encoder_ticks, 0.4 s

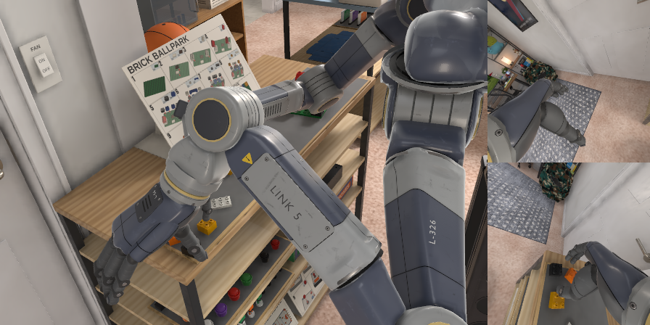R joints -1 45 -58 73 34 -62 5, 502 126 75, 1 -1 -100, 62 78 0, 57, tips 15 11 124, 24 83 125, 7 83 125, -10 40 66, -21 39 59. L joints 85 71 -61 119 52 -102 49, 402 411 296, 0 0 -100, -82 -57 0, 96, tips 15 12 123, 21 -106 124, 4 -106 125, -13 -107 122, -28 -104 102. Torso joints 688. Base. Camera 144 747 755, 27 -75 -60, -96 -28 -9
2034,2558,1393,2875,2431,1346,2101,57,15,11,124,24,83,125,7,83,125,-10,40,66,-21,39,59,3020,2854,1351,3405,2645,889,2602,96,15,12,123,21,-106,124,4,-106,125,-13,-107,122,-28,-104,102,688,0,0,2048

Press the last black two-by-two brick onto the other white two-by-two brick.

2017,2603,1401,2784,2615,1370,1840,57,15,11,124,24,83,125,7,83,125,-10,41,66,-21,39,60,3020,2854,1351,3405,2646,889,2602,96,15,12,123,21,-106,124,4,-106,125,-13,-107,122,-28,-104,102,688,0,0,2048
